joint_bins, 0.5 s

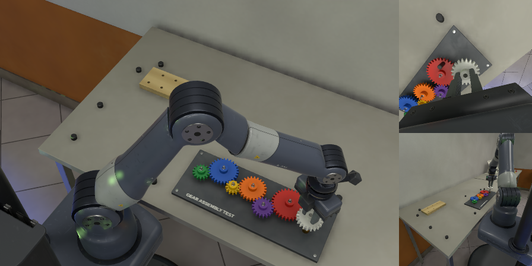R joints 58 42 75 0 62 -29, 332 -431 95, 1 0 -100, -49 -87 0, 21. Torso joints 457. Base. Camera -330 -480 1177, 54 30 -78, 49 -87 0

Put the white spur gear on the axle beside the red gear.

128 130 128 127 126 128 1 128 128 128 128
